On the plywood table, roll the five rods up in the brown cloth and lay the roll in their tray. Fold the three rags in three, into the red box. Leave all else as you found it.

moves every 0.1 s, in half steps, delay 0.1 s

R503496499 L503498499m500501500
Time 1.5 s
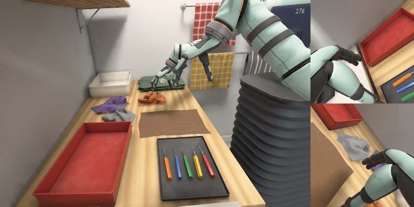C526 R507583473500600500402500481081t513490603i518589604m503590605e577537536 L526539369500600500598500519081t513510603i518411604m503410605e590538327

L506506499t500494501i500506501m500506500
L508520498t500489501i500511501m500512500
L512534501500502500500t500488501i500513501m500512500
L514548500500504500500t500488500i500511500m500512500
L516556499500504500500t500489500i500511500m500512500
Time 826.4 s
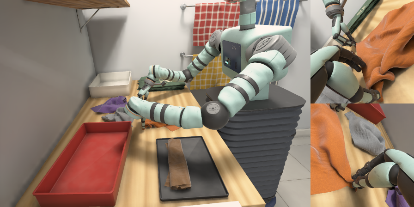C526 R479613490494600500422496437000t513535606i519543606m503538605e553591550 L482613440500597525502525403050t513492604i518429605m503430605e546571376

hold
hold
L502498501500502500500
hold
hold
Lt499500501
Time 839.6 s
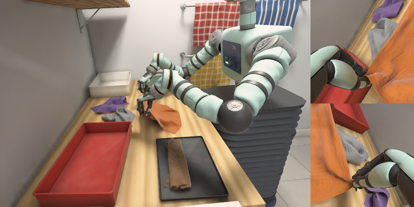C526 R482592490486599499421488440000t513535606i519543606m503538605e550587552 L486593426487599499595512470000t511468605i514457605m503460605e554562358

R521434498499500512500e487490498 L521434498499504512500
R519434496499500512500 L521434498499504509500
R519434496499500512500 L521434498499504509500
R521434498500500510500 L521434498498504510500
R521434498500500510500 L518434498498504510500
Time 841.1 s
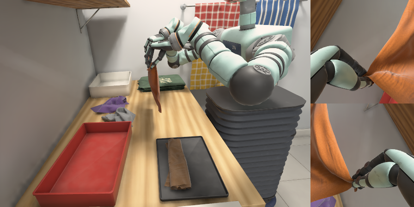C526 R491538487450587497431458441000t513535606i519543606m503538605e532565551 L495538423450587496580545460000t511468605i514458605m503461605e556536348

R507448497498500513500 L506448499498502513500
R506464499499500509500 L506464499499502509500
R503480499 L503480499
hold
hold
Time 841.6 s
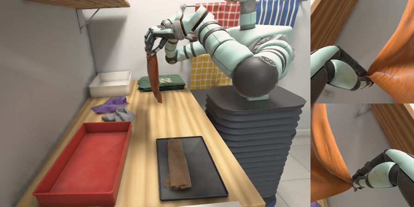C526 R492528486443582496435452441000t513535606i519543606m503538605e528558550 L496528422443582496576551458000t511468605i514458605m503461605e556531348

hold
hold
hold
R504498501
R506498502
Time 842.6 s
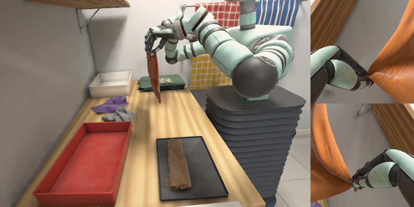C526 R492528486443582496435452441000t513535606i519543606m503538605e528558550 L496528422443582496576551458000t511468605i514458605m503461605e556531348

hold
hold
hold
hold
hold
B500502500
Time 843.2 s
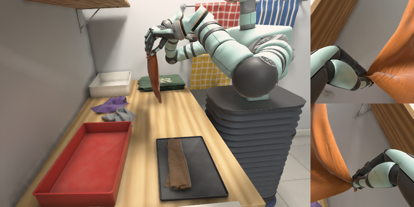C526 R492528486443582496435452441000t513535606i519543606m503538605e528558550 L496528422443582496576551458000t511468605i514458605m503461605e556531348

B500511500
R503496499502500501500 B500523500
Re500506493 B500534500
B501544500
B501553500
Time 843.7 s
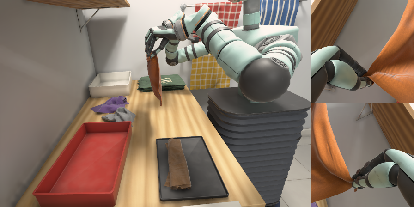C526 R493528475443582496435452441000t513535606i519543606m503538605e528558540 L496528412443582496576550458000t511468605i514458605m503461605e557531338

L502498497 B500559500
B500562500
R504496501 B501561500
B501559500
B500554500
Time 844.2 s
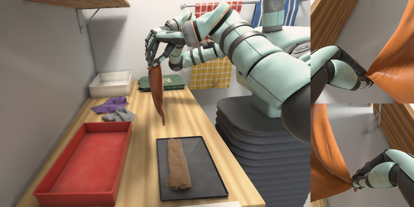C526 R495528441443582497435452441000t513535606i519543606m503538605e530558508 L498528377443582497575551458000t511468605i514458605m503461605e559531306

B500547500
B500538500
B500527500
B500514500
hold
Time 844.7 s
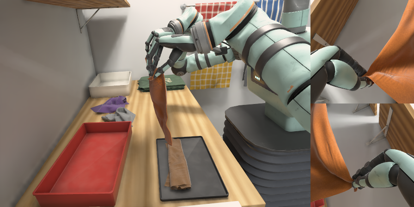C526 R496528419443582497435452441000t513535606i519543606m503538605e532558485 L500528355443582497575551458000t511468605i514458605m503461605e560531283

hold
hold
hold
hold
hold
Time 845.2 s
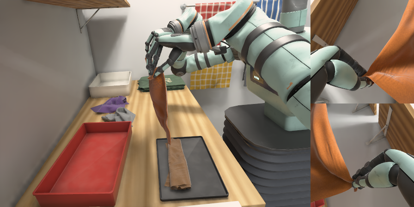C526 R496528420443582496435452441000t513535606i519543606m503538605e532558483 L500528357443582496575551458000t511468605i514458605m503461605e560531282

hold
hold
hold
hold
R503506499e500492522 L501506498e498506499
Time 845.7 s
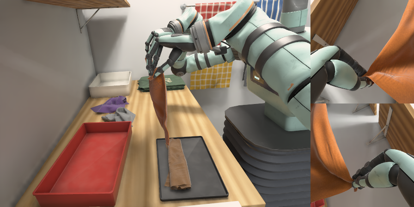C526 R496528420443582496435452441000t513535606i519543606m503538605e532558483 L500528357443582496576551458000t511468605i514458605m503461605e560531282

R500522500e497484547 L500522500e496514495
R497538501e491486555 L499538502501500498500e492524494
R497548501499500497500e491492552 L496550502e490534493
R499552502e494498544 L497552501e490538493
R502544501e493502534 L503542499e490534493
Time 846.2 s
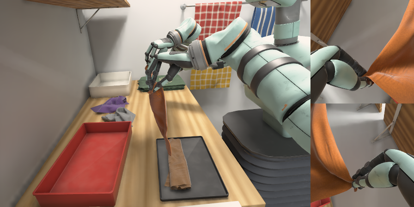C526 R495539420444583497434453441000t513535606i519543606m503538605e530555494 L498539356444583497576550459000t511468605i514458605m503461605e559537280

R506536502e491504528 L506536499e489532495
R506532502e491502523 L506534502e486532495
R504532501e492498522 L504532501e488530496
R504524501e494490520 L504524501e488524496
R507510500499498502500e494482515 L507510500499500502500e490516498
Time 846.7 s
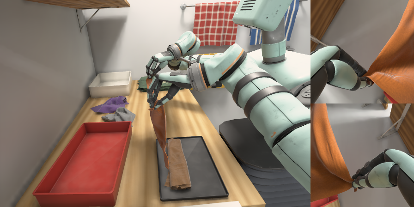C526 R495550420444583497434453441000t513535606i519543606m503538605e528555502 L499550356444583497576550459000t511468605i514458605m503461605e557545278

R509496501e502480511 L509496501e496502499
Re505490503 L506492502
hold
R504500501500500500500
R500500500
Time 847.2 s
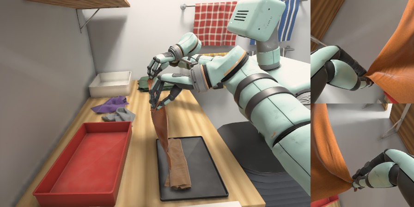C526 R496550420443582496435452441000t513535606i519543606m503538605e528550505 L500550356443582496575551458000t511468605i514458605m503461605e556546278

R498500499
hold
hold
hold
hold
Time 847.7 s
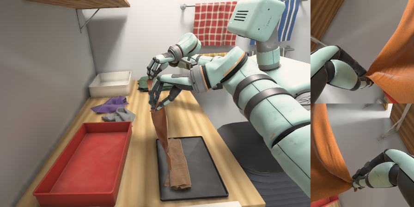C526 R496550420443582496435452441000t513535606i519543606m503538605e528551505 L500550356443582496576551458000t511468605i514458605m503461605e556546278

hold
hold
hold
hold
hold
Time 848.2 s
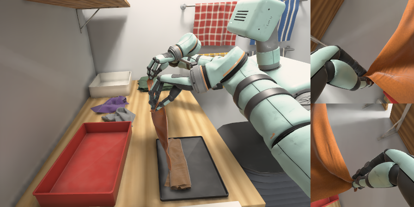C526 R496550420443582496435452441000t513535606i519543606m503538605e528551505 L500550356443582496576551458000t511468605i514458605m503461605e556546278

hold
R491496499502502501500 L490496498499502502500
R481494496501504503500 L473494496
R470494494 L461494493501504503500
R463492494501504503500 L452492491501506503500
R459490493499506504500 L450490492499506504500
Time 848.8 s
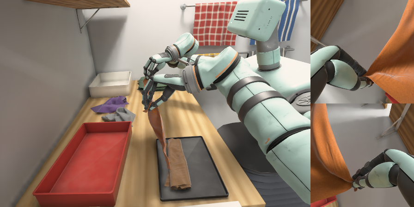C526 R491550419442582497434452442000t513535606i519543606m503538605e527552503 L494550355442582497574551457000t511468605i514458605m503461605e555548278

R459490493499506504500 L450490492501504506500
R460492494499506504500 L450492492501504506500
R460492494499504504500 L450492492499506504500
R460494494499504504500 L450494495499506504500
R458498498499504504500 L449498496
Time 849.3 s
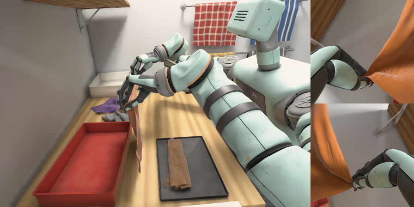C526 R479548418440580500433450445000t513535606i519543606m503538605e523554498 L479548353440580500570553453000t511468605i514458605m503461605e552553280

R452504499499502504500 L449504496499502504500
R450508502499500504500 L450508499
R450510502499500504500 L450510502501500503500
R450510502499500504500 L452510503
R450512502 L450512502499498504500
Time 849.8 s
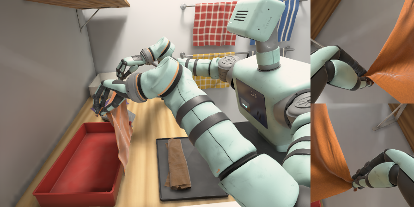C526 R465550417437578501433448447000t513535606i519543606m503538605e521559495 L464550352438578501568555451000t511468605i514458605m503461605e545558285

R453512501499500504500 L453512501
R464508502 L464508502501500503500
R477504501 L477502501
R490500500 L490498500501500503500
hold
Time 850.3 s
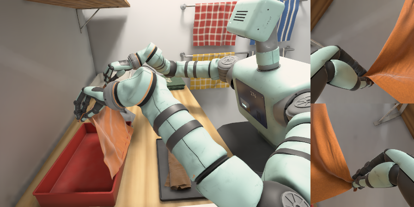C526 R453553417436577501435446447000t513535606i519543606m503538605e520562493 L452554352437577501567556452000t511468605i514458605m503461605e540562290

hold
hold
hold
L502498501
hold
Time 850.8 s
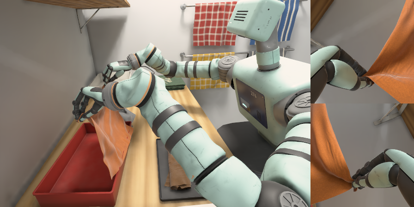C526 R452554417436577501435446447000t513535606i519543606m503538605e520563493 L451554352436577501567556452000t511468605i514458605m503461605e540562290

hold
hold
hold
hold
hold
R499502502 L499502502
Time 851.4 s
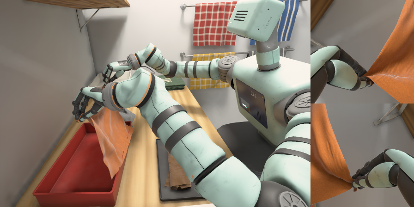C526 R452554417436577501435446447000t513535606i519543606m503538605e520563493 L451554352436577501567556452000t511468605i514458605m503461605e540562290

R494506501 L494506501
R490512500 L490512500
R487516501 L487516501
R484518501 L486518503
R486518500 L487518501
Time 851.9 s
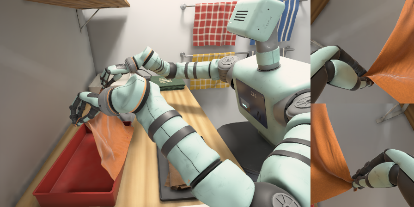C526 R449557417436577501435446447000t513535606i519543606m503538605e520564492 L448558353436577501567556452000t511468605i514458605m503461605e539564291

R487516501 L487516501
R487516501 L484516501
R486518503 L484516501
R486518503 L487516501
R484516501 L487516501
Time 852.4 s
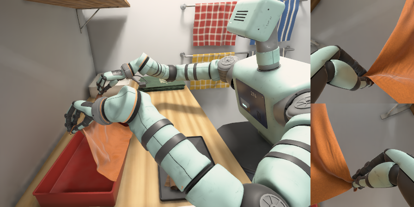C526 R445563418436577501435446447000t513535606i519543606m503538605e520568491 L443563353436577501567556452000t511468605i514458605m503461605e538567294

R484516501 L484516501
R486516500 L484518501
R486516500 L486516500
R484516501 L486516500
R484516501 L484516501
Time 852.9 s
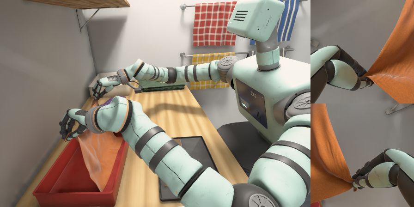C526 R440569418436577501435446447000t513535606i519543606m503538605e520570490 L438569353436577501567556452000t511468605i514458605m503461605e536570296

R484516501 L484514501
R484516501 L484514501
R484514501 L484514501
R484514501 L484514501
R484516501 L486516503
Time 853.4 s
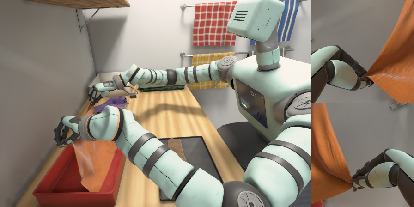C526 R434574418436577501435446447000t513535606i519543606m503538605e520573488 L433574353436577501567556452000t511468605i514458605m503461605e535572299

R486516500 L484516501
R486516500 L486516500
R486516503 L487516501
R486516503 L486516500
R486514500 L486514500
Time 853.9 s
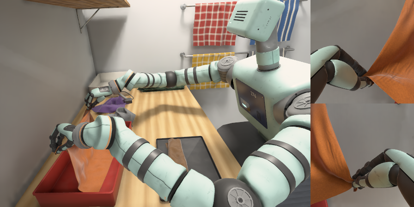C526 R429580418436577501435446447000t513535606i519543606m503538605e519575486 L428580353436577501567556452000t511468605i514458605m503461605e533574302

R488510499 L489510502
R494506501 L494506501
L500502500
hold
R503496499
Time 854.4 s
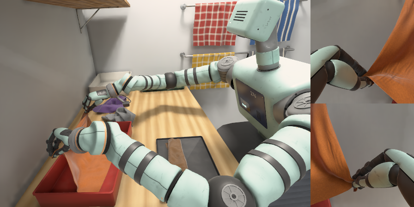C526 R427582418436577501435446447000t513535606i519543606m503538605e519576484 L425583353436577501567557452000t511468605i514458605m503461605e532575305

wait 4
R503496499
hold
hold
R510482500 L512484501
R520468499501500498500 L522468500
R532454500501500496500 L532454500499500497500
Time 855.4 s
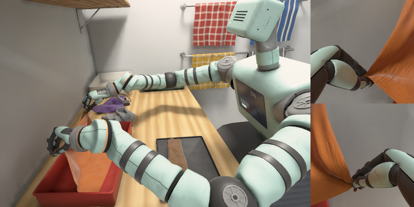C526 R428580418436577501435446447000t513535606i519543606m503538605e519575484 L427581353436577501567556452000t511468605i514458605m503461605e532575304

R539444500e498468513 L537444499501500496500
R539442500501500496500 L539440500501500496500
R539442500499500494500 L539440500501500496500
R537442499499500494500 L539442500499500494500
R537442499501500496500 L539442500499500494500
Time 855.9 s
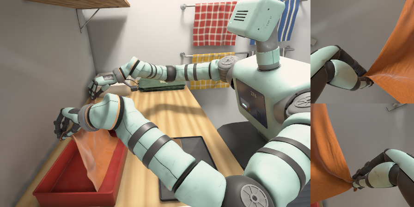C526 R438566418439579501432449447000t513535606i519543606m503538605e519568488 L436566353439579501569554452000t511468605i514458605m503461605e534568298

R539440500501500496500 L539442500501500496500
R542442500499500494500 L540442498501500496500
R542442500499500494500 L542442500501500496500
R542442500 L542442500501500496500e507460490
R542444500501500496500 L542444500499502494500
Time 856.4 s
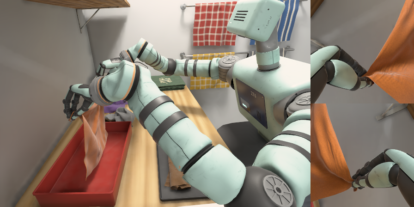C526 R448551418443582501430452447000t513535606i519543606m503538605e519559490 L447551353442582501571551452000t511468605i514458605m503461605e536559294

R543444501 L543444501499502494500
R549452500501500496500 L549452500501500496500
R554460499500500493500 L556460500501500496500
R562474499500500493500 L562474499500500493500
R566486499500500493500 L566486499498500492500
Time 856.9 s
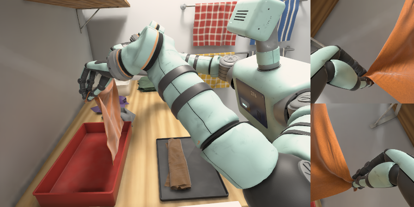C526 R462539417446584501428455447000t513535606i519543606m503538605e520549491 L461539352446584501573548452000t511468605i514458605m503461605e541549290

R566492499498500492500 L568492501498500492500
R567498502500500490500 L567496502500500490500
R564500506501498491500 L567500505500500490500
R561500510500498490500 L566500509501498491500
R555502516500496490500 L564500517501496491500
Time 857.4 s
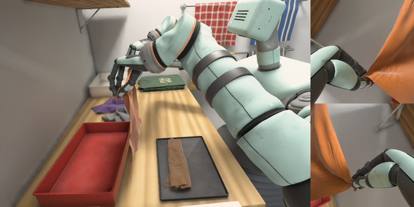C526 R480538418452588501426460446000t513535606i519543606m503538605e523543496 L479538353452588500577542452000t511468605i514458605m503461605e548543284

R550502520501494488500 L563502522501494488500
R546504525501492488500 L562504526501494488500
R545504524500492490500 L559504524500494490500
R536502518500496493500 L548502519498494492500
R525502513502498494500 L534502514500496493500
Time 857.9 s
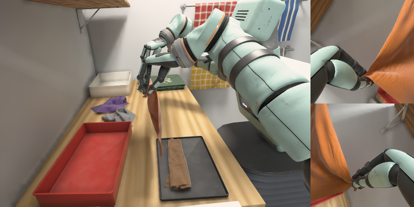C526 R493540423460592498426467442000t513535606i519543606m503538605e530539504 L496540359460592498583536457000t511468605i514458605m503461605e552537283

R513500506501498496500 L517500507
hold
hold
hold
hold
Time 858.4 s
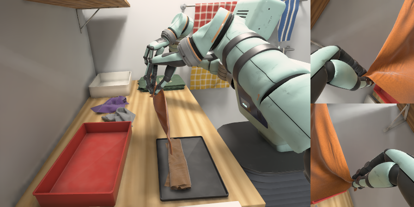C526 R495540425463593498426469441000t513535606i519543606m503538605e531539506 L499541360462593498584533458000t511468605i514458605m503461605e552534283

hold
B498494500
B495483500
B492473499
B489463499
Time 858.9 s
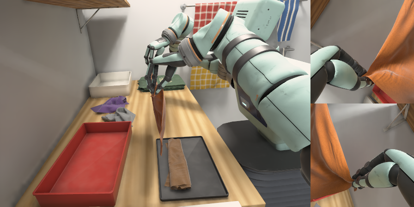C526 R496540428463593499425469441000t513535606i519543606m503538605e532539510 L500541363462593499584534458000t511468605i514458605m503461605e553534287

B486454499
B484448498
B483443498
B482440499
B482439499
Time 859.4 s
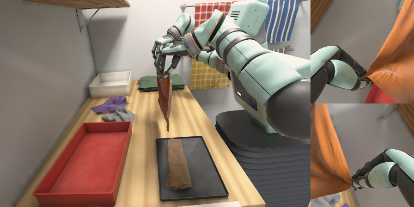C526 R503540459463593498425469442000t513535606i519543606m503538605e539539537 L507541394462593498584534458000t511468605i514458605m503461605e558534314

B482440498
B483444498
B484449498
B486456499
B489464499
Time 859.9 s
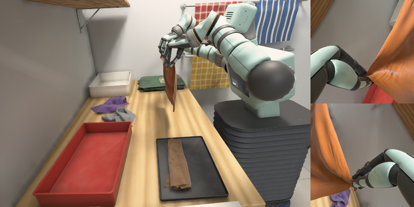C526 R511540492463593498425468442000t513535606i519543606m503538605e547539570 L514540427462593498584533457000t511468605i514458605m503461605e566534347

B492474499
B496484499
hold
hold
hold
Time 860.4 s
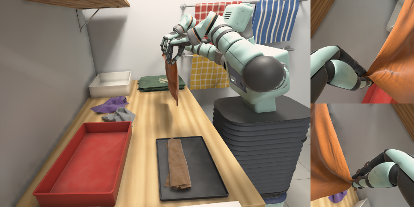C526 R513541502463593498425469442000t513535606i519543606m503538605e550539583 L516541437462593498584533457000t511468605i514458605m503461605e568535360

hold
hold
hold
hold
hold
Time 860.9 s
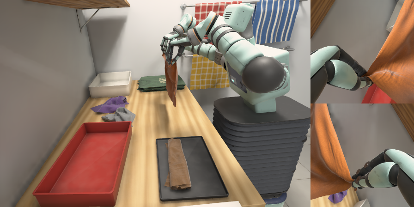C526 R513540502462593498425469442000t513535606i519543606m503538605e551539583 L516540437462593499584533457000t511468605i514458605m503461605e568534360

hold
hold
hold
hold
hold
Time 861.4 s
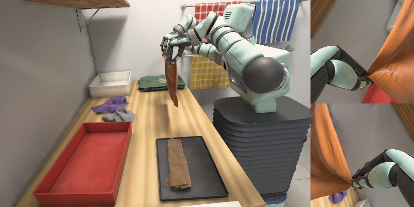C526 R513540502463593499425469442000t513535606i519543606m503538605e551539583 L516541437462593499584533457000t511468605i514458605m503461605e568534360

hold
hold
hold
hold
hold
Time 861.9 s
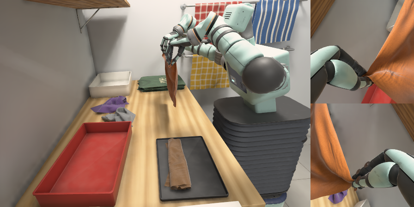C526 R513540502463593499425469442000t513535606i519543606m503538605e551539583 L516541437462593499584533457000t511468605i514458605m503461605e568534360

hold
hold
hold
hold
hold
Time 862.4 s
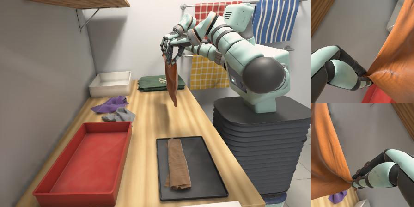C526 R513540502463593499425469442000t513535606i519543606m503538605e551539583 L516541437462593499584533457000t511468605i514458605m503461605e568534360

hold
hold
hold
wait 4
R515498503499500497500 L515500503499500497500
R528500505500500493500 L528502505500500493500
